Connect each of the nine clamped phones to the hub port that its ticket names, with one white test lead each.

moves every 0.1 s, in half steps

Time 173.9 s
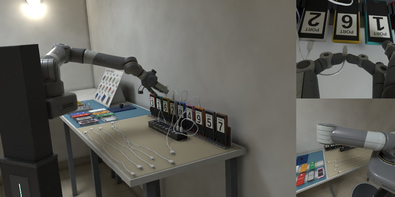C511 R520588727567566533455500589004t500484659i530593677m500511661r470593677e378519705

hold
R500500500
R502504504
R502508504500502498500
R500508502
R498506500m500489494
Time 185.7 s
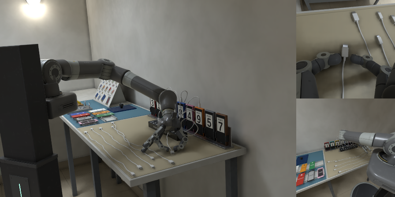C511 R518633600498574433402487488018t500479657i530624657m500520660r470625657e439544688

Rt500504501
Rm500495500
Rt500504501m500495500
Rm500495500
Rt500499500m500499499
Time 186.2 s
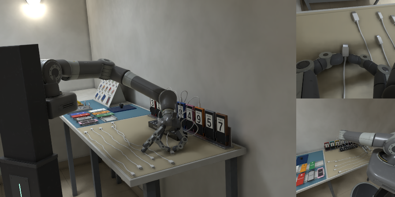C511 R518633600498574433402487488009t500483658i530624657m500514661r470625657e439544688

Rt500504498i500498501m500491495r500497503
Rt500509495i500495504m500483490r500493506
Rt500512493i500493506m500479487
R500500500i500492506r500493506
R500494500i500492506m500479487r500492506
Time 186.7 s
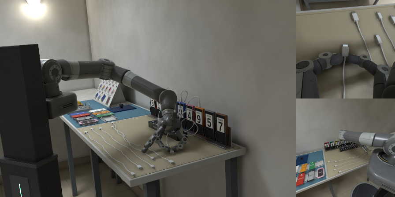C511 R518633600498574433402486488008t500482658i530616664m500514660r470621660e439543688

R500484498t500513492i500492506r500492506
R500474498i500492505m500479487r500492506
R500466500t500512493i500492505m500481489r500492505
R500462502t500508496i500492505m500486493r500492505
R500476500t500506496i500492505m500489494r500492505
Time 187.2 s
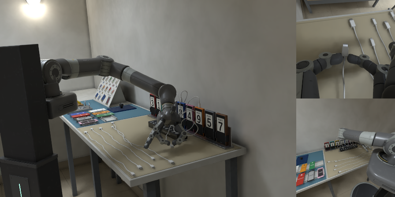C511 R518625600498574433402487488008t500482659i530605672m500513661r470609669e438539689

R500492500i500492504r500492505
Rt500507496i500495503r500492505
R500500500i500497501r500492504
R500496500i500497501m500489494r500492504
R500480500t500508496i500498501m500488494
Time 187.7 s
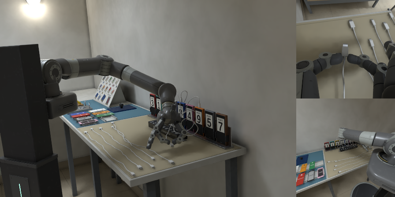C511 R518624600498574432402486488008t500482659i530597676m500513661r470597675e438538689

R500458500i500497501m500488493
R500434500
R500412500502504498500
R504390502506516494500
R506376502511526489500
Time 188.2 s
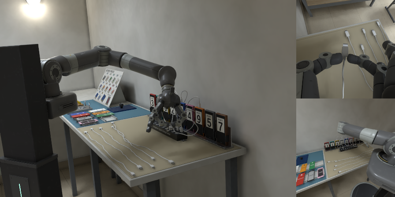C511 R519604600497575434401489493008t500482659i530594677m500513661r470595676e437525689

R508384502515534483500t500509495m500485492
R508398504515538479500t500511493m500483490
R510406505515540477500t500512492m500481488
R512410507517538475500t500514492m500479487
R513410511519536475500t500515491m500477485
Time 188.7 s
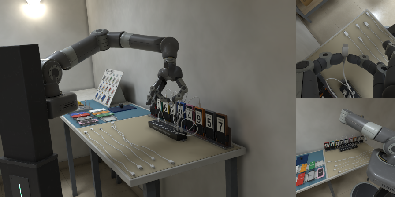C511 R521574602494587450405510530008t500482659i530594676m500513661r470595676e439504682

R517410515517536473500t500516490m500476484
R527414523520534471500
R534424534520532469500
R547450551522530469500
R559484567524526469500
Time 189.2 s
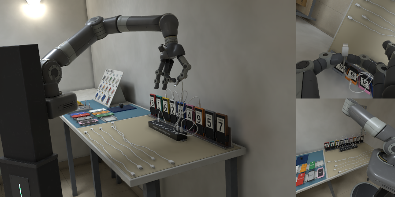C511 R531555613507595468425526561008t500482659i530594676m500513661r470595676e437489676

R560518573524524467500
R554542577526520465500e485514521
R541546586528516463500
R531536596532514464500
R513506599536512466500
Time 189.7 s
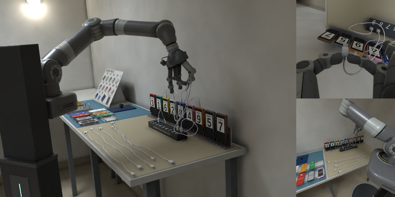C511 R544564637534593490447528580008t500482659i530594676m500513661r470595676e431490680

R495472596536508468500
R480442583538504470500
R470422569542502472500t500515490m500478486r500499500
R469414554543502476500t500512492i500499500m500481489r500498501e425426470
R467418548543500478500t500511493m500484490e430432464
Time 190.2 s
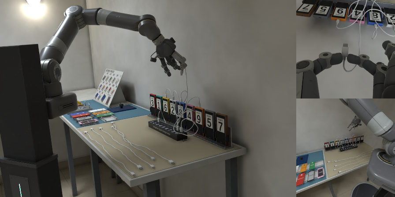C511 R539544657558579521457508590008t500482659i530593677m500513661r470594677e410473679

R455454556539500482500t500512492m500481489
R445500559535500486500t500514491i500501500m500479487r500501500
R454560544524498491500t500515490m500477485e474492499
R469610524514498495500t500514491m500479487e513522521
R481634511t500515490m500477485e534544536
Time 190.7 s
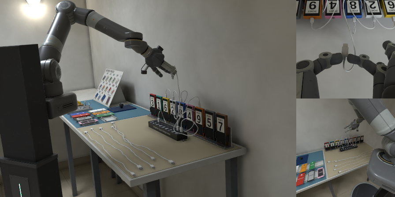C511 R528557669565565539456491590008t500482659i530594676m500513661r470595677e400467676

R484636503t500514491m500479487e544558542
R482632501t500515490m500477485e548568545
R486632499t500516489m500476484e550578543
R490634497e552586541
R490632497e550590537
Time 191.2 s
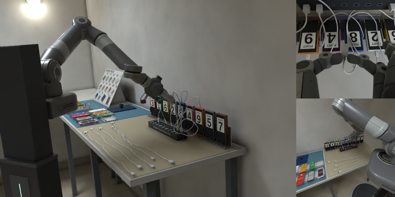C511 R524593669565565538456491590008t500482659i530594677m500513661r470595677e413487688

R490616497e543582528
R492596498e535572520
R494572498e525556513
R496552498e518544509
R496532500t500515490m500478486e510526505
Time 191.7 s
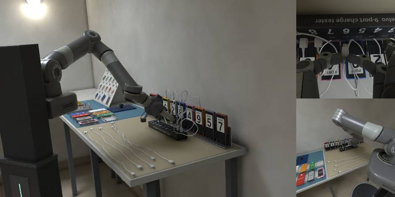C511 R523615669565565539456491589008t500482659i530594677m500513661r470595677e422505693

R498520500t500511493i500498501m500483490r500499500
Rt500508495i500497501m500488494r500498500
R500502500i500499500
hold
Ri500502499r500501500
hold
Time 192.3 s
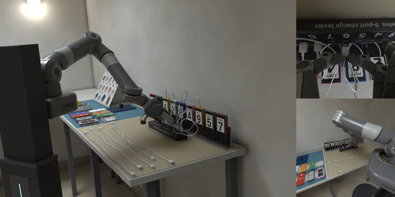C511 R523617669565565539456491589008t500482659i530593677m500513661r470593677e423507693

R500502502498500500500
R500506504496500500500
R500508502t500507495i500501500m500489494
R500506500r500501499
R500506498502502500500
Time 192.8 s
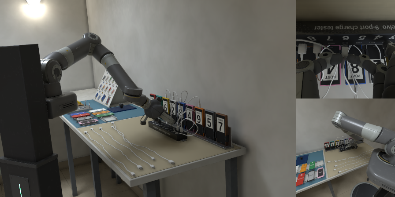C511 R523618669565566537456492590008t500482659i530594676m500513661r470594677e422508694

R500506498504500502500
hold
hold
hold
Ri500499500r500499501
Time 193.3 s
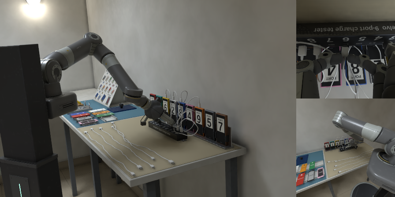C511 R523619669565566539456490589008t500482659i530594676m500513661r470595676e424508693

R500502502498500500500t500507496m500490494
R500502502496500506500
R500502502491500512500i500501500m500489494
R502500502485500519500m500490494
R502500504481498525500m500489494r500501499
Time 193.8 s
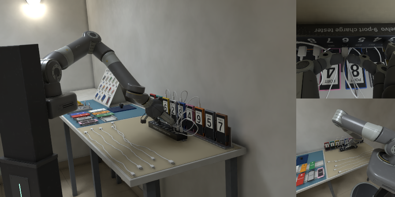C511 R522619669559573534457493590008t500482659i530595676m500513661r470594677e422505693

R502498504481498527500t500508495m500488493e499472490
R502498502481500527500t500509495m500486492
R502498502479500525500t500508495m500487492
R502500504477500525500t500507496i500499500m500489494r500499501
R502500504477500525500t500508495m500488493
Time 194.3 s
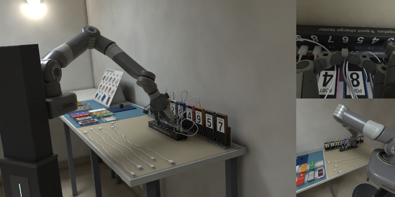C511 R523619670538591519457499590008t500482659i530594677m500513661r470595676e423499690

R502500504479500525500t500507496m500489494
R502500502481500527500m500490495
R502502502483502527500i500501500
R502502500484502529500m500489494r500501499
R502502500485500527500t500508496m500488493
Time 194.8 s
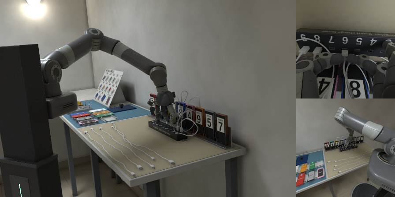C511 R523619671517599503457504590008t500482659i530594677m500513661r470594677e429504689

R502502498491500518500t500509495m500486492
Rt500510494m500484491
R496502500t500512493m500483490
Rt500513492m500481488
hold
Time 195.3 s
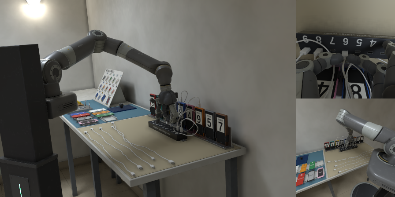C511 R523619670506600498457505590008t500482659i530595677m500513661r470595676e432505688

hold
R500506500t500514491m500478486
R500512500t500517489m500475483
R498514502m500474483
R496516502
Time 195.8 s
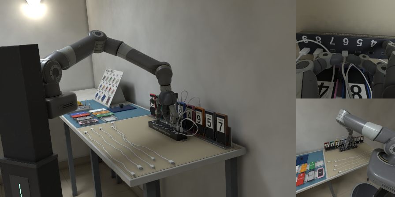C511 R523620670507600498457505590008t500482659i530595677m500513661r470595676e432506688

R494520502502500502500
R496522502504500502500
R498520500
R498524502502500502500
R500524504
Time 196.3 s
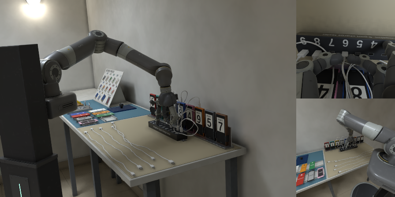C511 R522621670506600500457503590008t500481658i530595677m500513660r470595676e433506687

R502522504
R500518504
R498512504
R496508502
R496504502
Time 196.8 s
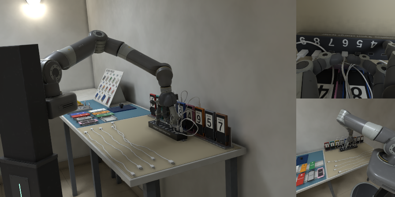C511 R523621670506600500457503590008t500481658i530595677m500513660r470595676e433506687

hold
R496504502
hold
hold
R498500502t500509495m500486492
R498498502t500500499m500499500
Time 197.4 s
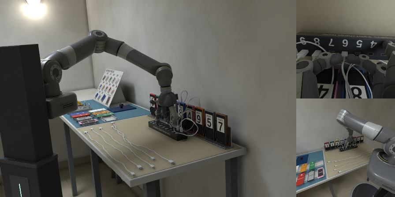C511 R522621670506600500457503590008t500481659i530595677m500512660r470595676e433506687

R498492502t500498500m500502500
R498486502t500497500m500503500
R498476500t500496500m500505500
R500466500t500499500i500511494m500505500r500511494
R500452500i500517491r500520489
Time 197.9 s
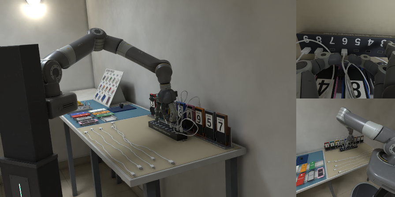C511 R522616670506600500457502590015t500478659i530596676m500516660r470596675e431502687

R498440500t500502500i500519489r500520488
R498426500i500516489r500515490
R496418500i500512490r500512491
R498412500t500501499i500510492
R496412500r500506495e481460487
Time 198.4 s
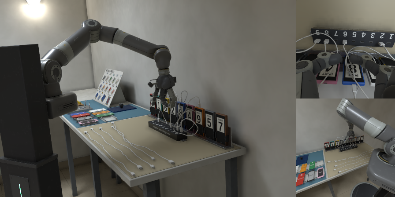C511 R521595670506600500457502590015t500480658i530621660m500518661r470622659e426491684

R492424496i500504497e481464489
R488442493e483470489
R486464493e484478493
R488480493e490488497
R494492498
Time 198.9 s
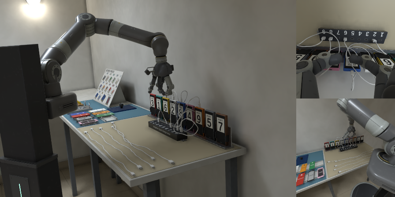C511 R518581669506600500457502590015t500480658i530625657m500518661r470624657e421483682

hold
hold
hold
R472494501
R440490505502500502500
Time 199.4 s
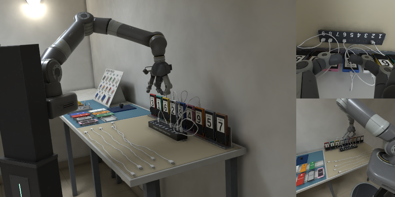C511 R514580669505600500457502590015t500480658i530625657m500518661r470624657e419482682

R411494521504510506500
R398506537505520510500
R408514539509530517500
R424516536511540521500
R436518533513544525500
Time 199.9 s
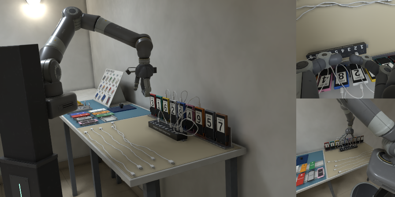C511 R490583679494599509482490598015t500480658i530625657m500518661r470624657e405474682

R438520533513542525500
R438522533513542523500
R436524535515542523500
R440526535515542523500e503490490
R442528533513542523500e504494492
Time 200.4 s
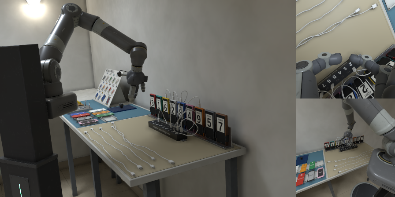C511 R473589689480594527526479594015t500480658i530625657m500518661r470624657e404470678

R442532535513542523500e505492490
R440532535515542523500e507492490
R442534533515542523500e508496492
R446538533515542523500e512500497
R448542533513542523500
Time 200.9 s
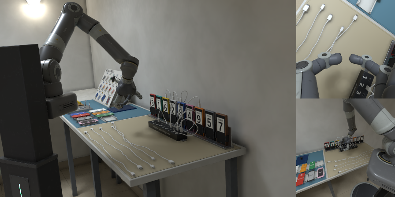C511 R457599699476585548566478572015t500480658i530625657m500518661r470624657e405469677

R450544531513540521500
R452550532515540521500
R454558532513540521500
R457568526509532517500e527542527
R461572518507522510500e524554535
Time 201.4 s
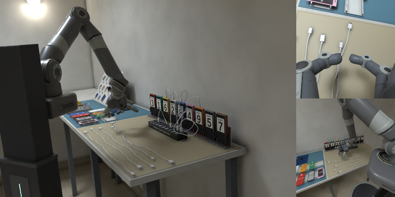C511 R444615708481575564589486543015t500480658i530625657m500518661r470624657e412475680

R473562511e520550531
R488544503e515538521
R498524500
R500508500500500500500
hold
hold
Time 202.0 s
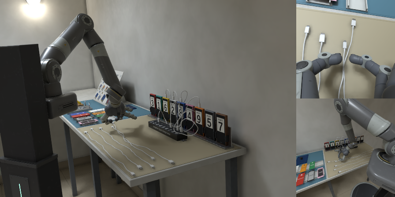C511 R442623709482574565590486541015t500480658i530625657m500518661r470624657e415484685

R498506508
R495514518
R490530530
R488542535
R490538530e495534522
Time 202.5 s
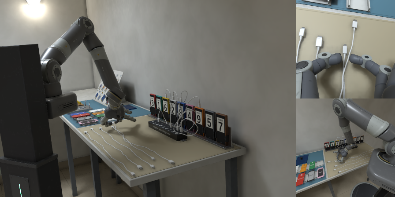C511 R440628714482574565590486541015t500480658i530625657m500518661r470624657e415488688

R497526516
R498516506
R500510502
R500506500
R500504500
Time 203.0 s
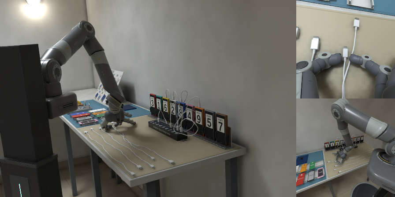C511 R439634717482574565590486541014t500481657i530625657m500518661r470624657e415493690

hold
Rt500499501
Rt500499502
hold
Rt500502502m500495500
R502504500t500504501
Rm500494500
Rt500504500m500494499
Rm500494500
